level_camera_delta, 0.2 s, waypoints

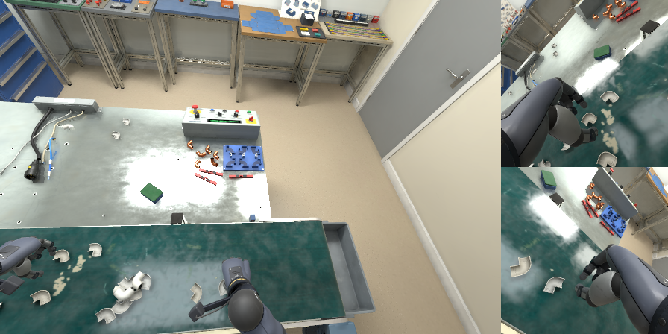R 28 729 66, 4 99 -14, -20 14 97, 1, tips 15 35 123, 16 59 124, 6 43 72, -10 40 65, -21 39 58. L -491 704 104, -1 99 -11, -5 -11 -99, 25, tips 15 -17 124, 15 -71 125, 6 -44 74, -10 -40 66, -22 -39 60. Base. Camera 1011, 11 83 55, 99 -13 0

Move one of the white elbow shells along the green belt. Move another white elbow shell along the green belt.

R498556512495492498499t500502499i500497499m500500497r500500497l500500499 L515541542495505501488t500491500i500508500m500500500r500499500l500500500 B500500500
